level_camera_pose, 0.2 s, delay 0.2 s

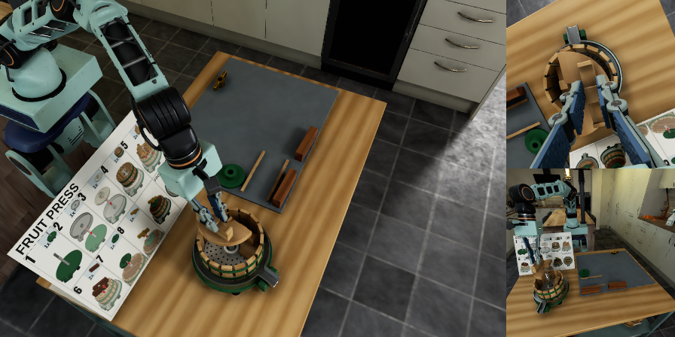R -82 728 377, 21 96 -16, -59 -1 -81, 18. Base. Camera 1867, 0 82 57, 100 0 0
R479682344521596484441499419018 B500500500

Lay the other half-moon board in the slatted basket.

R480694341522596482438499421000
